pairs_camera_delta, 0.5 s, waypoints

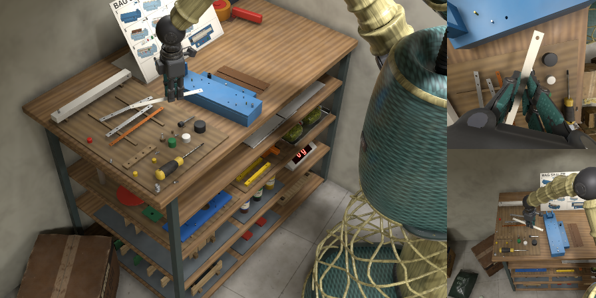R -155 -175 1815, -2 71 70, 38 66 -66, 15. Base. Camera 1276, 0 -71 -70

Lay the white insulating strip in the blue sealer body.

position x=+119 y=-47 z=+37 rotation rx=-0.7 ry=+30.6 rz=+29.4 grip=-6 | base forward=+0 left=+0 turn_left=+0.0
